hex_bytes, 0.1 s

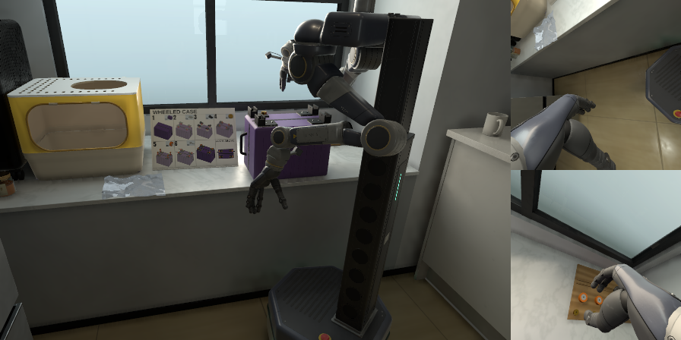R 156 362 1879, -3 100 0, 7 0 100, 42, tips 14 18 124, 24 75 125, 6 75 125, -10 40 66, -21 39 59. L 66 579 988, 19 86 -47, 73 -44 -52, 96, tips 15 12 123, 21 -106 124, 4 -106 125, -13 -107 122, -28 -104 102. Base. Camera 1392, 1 41 91, 100 -3 0

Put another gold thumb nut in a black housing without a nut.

8008008008008008009008008008008008008008008008008008008008008008008008008008008008000008008008008008008008008008008008008008008008007EB7A6817
